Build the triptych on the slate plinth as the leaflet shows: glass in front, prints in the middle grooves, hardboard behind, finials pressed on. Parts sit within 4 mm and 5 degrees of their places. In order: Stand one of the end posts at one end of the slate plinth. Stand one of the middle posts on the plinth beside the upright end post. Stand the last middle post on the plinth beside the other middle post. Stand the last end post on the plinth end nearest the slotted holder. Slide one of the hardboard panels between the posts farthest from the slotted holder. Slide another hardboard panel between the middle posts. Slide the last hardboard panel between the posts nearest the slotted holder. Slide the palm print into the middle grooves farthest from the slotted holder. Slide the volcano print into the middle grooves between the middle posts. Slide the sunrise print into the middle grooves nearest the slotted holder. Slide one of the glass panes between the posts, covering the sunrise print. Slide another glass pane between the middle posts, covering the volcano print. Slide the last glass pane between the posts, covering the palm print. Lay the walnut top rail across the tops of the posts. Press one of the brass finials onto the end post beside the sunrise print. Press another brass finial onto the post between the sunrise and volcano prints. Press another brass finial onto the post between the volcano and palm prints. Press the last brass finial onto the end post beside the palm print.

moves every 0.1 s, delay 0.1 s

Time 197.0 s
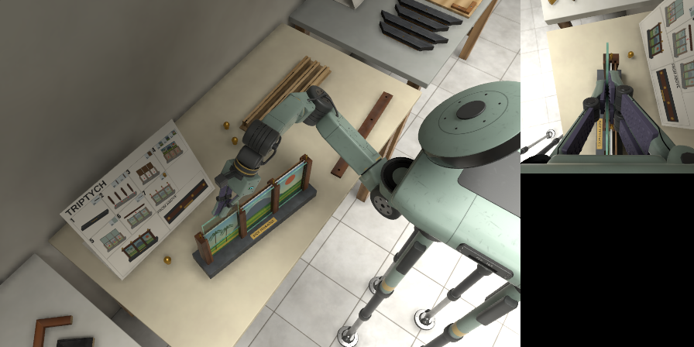C559 R476774385458584465435500576002e542768472

R501529500
R500520500
R500512501
R500506500
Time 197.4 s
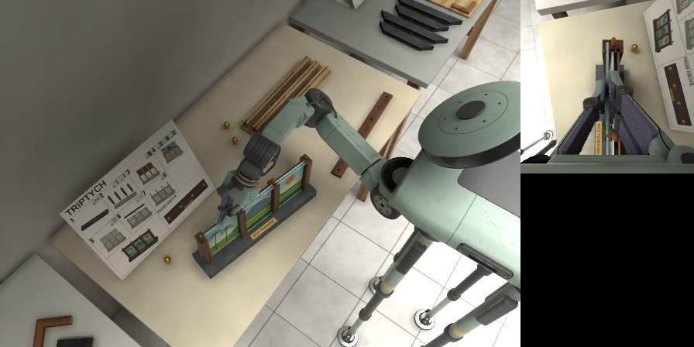C559 R476785385458584465435500576002e542775475

R500502500
hold
hold
R500500500500500500510
R500500500500500500507
